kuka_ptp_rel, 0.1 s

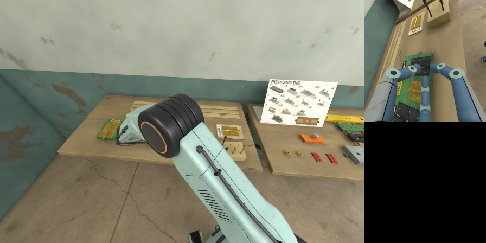R joints -39 44 89 -53 80 -58, 474 157 965, 21 -78 -58, -49 43 -76, 22, tips 0 -19 147, 17 10 146, -16 9 147. Torso joints 285. Base. Head -12 46. Camera 51 195 1538, 68 -14 -72, -20 -98 0

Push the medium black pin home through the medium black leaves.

PTP_REL {A1 5.56, A2 -3.24, A3 0.76, A4 7.62, A5 -2.16, A6 -4.08}
GRIP(22.1)
